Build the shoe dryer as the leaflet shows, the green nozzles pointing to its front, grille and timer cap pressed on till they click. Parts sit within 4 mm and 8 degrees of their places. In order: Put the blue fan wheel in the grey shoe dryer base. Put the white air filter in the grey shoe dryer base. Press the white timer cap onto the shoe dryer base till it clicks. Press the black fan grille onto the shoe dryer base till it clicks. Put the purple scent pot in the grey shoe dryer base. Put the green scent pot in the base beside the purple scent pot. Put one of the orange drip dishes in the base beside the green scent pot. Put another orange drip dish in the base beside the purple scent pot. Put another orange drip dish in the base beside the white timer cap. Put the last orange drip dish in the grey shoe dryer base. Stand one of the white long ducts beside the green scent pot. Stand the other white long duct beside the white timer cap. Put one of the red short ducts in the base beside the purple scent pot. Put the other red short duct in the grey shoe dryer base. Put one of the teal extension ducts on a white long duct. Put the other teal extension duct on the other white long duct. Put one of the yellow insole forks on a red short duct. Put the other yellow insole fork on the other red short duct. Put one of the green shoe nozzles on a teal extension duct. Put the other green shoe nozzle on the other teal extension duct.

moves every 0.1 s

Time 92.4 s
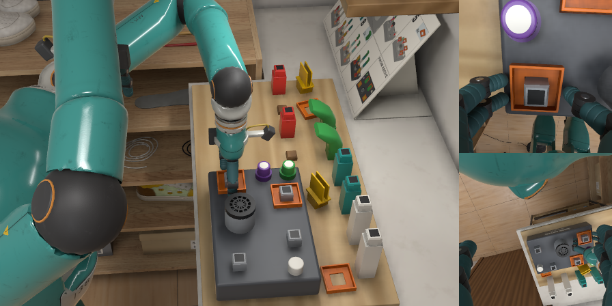C544 R457655426501600501514499599126t500425646i512574647m488574647e463623357 L502734470499600501507501400061t500540646i512462647m488462646e479676540

Li500498500
hold
L500498500
L500489500500501500500
L502479502500502500500e497487500
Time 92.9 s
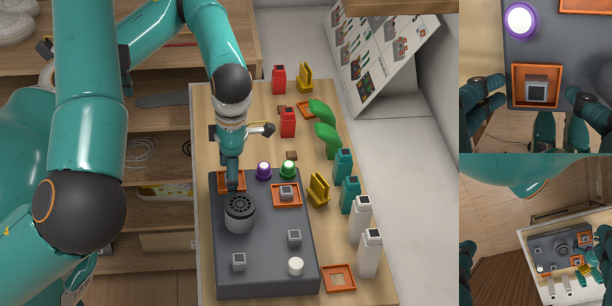C544 R457655426501600501514499599126t500425646i512574647m488574647e463623357 L502731470499600501506501400064t500541646i512460647m488460646e479675540

L507475511500506500500e491486504
L514476522500510500500
L521483532500514500500
L526490539500517500500
L527494541500518500500
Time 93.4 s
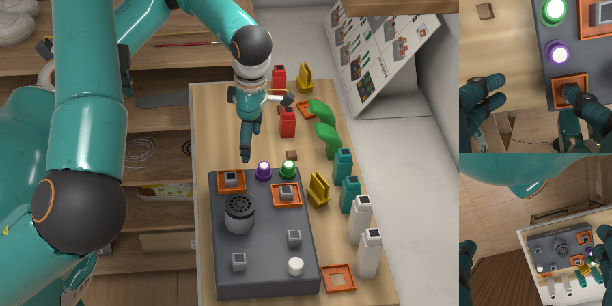C544 R457655426501600501514499599126t500425646i512574647m488574647e463623356 L513721485499600501482501402064t500541646i512460647m488460646e471670545

L527497539500519500500
L525498537500519500500
L525499537501519499500
L524498536501518499500
L523499535500518500500
